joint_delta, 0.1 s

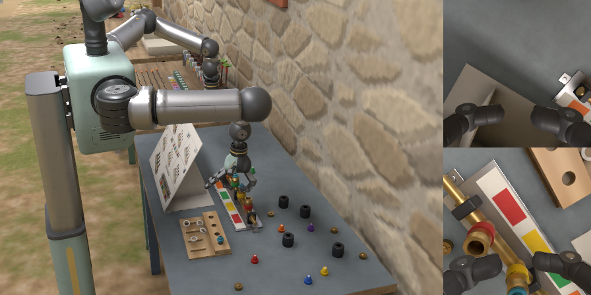R joints 93 21 -115 102 -67 0 25, 466 -81 111, -4 0 -100, -82 57 4, 24, tips 0 -22 129, 23 103 129, 0 20 130, -23 103 129. L joints 111 52 -124 102 -70 8 -108, 520 339 200, 0 0 -100, 42 -91 0, 21, tips 0 21 129, 23 -102 130, 0 -18 131, -23 -102 130. Torso joints 860. Base. Camera -68 -1409 1006, 30 84 -45, 94 -34 0

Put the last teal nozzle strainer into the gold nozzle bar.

R502572480588509463507499t500500500i500500500m500500500r500500500 L502501500500498502499501t500500500i500500500m500500500r500500500 T498 B500500500
